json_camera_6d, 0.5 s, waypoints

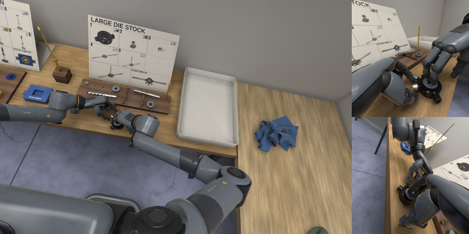R -236 43 899, -24 37 90, -74 -67 8, 60, tips 17 8 124, 27 85 125, 6 84 124, -13 40 67. L -308 -10 931, 42 66 62, -64 70 -32, 13, tips 17 -25 124, 25 -67 125, 6 -43 74, -13 -40 67. Base. Camera 882, 18 -46 -87
{"right": {"position": [-0.236, 0.043, 0.899], "rotation": [-0.629, 0.644, -0.434, -0.739, -0.669, 0.078], "gripper": 0.060, "thumb": [0.017, 0.008, 0.124], "index": [0.027, 0.085, 0.125], "middle": [0.006, 0.084, 0.124], "ring": [-0.013, 0.040, 0.067]}, "left": {"position": [-0.308, -0.010, 0.931], "rotation": [0.649, 0.261, -0.715, -0.636, 0.702, -0.321], "gripper": 0.013, "thumb": [0.017, -0.025, 0.124], "index": [0.025, -0.067, 0.125], "middle": [0.006, -0.043, 0.074], "ring": [-0.013, -0.040, 0.067]}, "base": [0.000, 0.000, 0.000]}

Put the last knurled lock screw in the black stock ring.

{"right": {"position": [-0.235, 0.043, 0.898], "rotation": [-0.629, 0.641, -0.440, -0.738, -0.670, 0.078], "gripper": 0.060, "thumb": [0.017, 0.008, 0.124], "index": [0.027, 0.085, 0.125], "middle": [0.006, 0.085, 0.125], "ring": [-0.013, 0.040, 0.067]}, "left": {"position": [-0.338, -0.068, 0.909], "rotation": [0.694, 0.529, -0.488, -0.689, 0.685, -0.238], "gripper": 0.015, "thumb": [0.017, -0.025, 0.124], "index": [0.025, -0.069, 0.125], "middle": [0.006, -0.043, 0.074], "ring": [-0.013, -0.040, 0.067]}, "base": [0.000, 0.000, 0.000]}
